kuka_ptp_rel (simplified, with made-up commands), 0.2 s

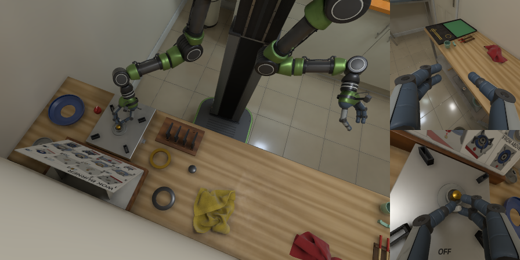R joints 47 4 84 35 -90 12, 490 -499 95, 66 -21 -72, 16 -90 40, 4, tips 0 -5 144, 12 19 147, -12 11 143. L joints 94 -26 137 65 -98 43, 240 517 310, 53 63 -57, 76 -65 0, 50, tips 0 34 145, 12 -33 147, -12 -33 147. Torso joints 814. Base. Camera 864 -29 1190, -38 -9 -92, -32 95 4

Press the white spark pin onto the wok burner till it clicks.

R: PTP_REL {A1 0.02, A2 0.09, A3 -0.43, A4 0.00, A5 0.26, A6 -0.21}
R: GRIP(0.0)
L: GRIP(49.7)
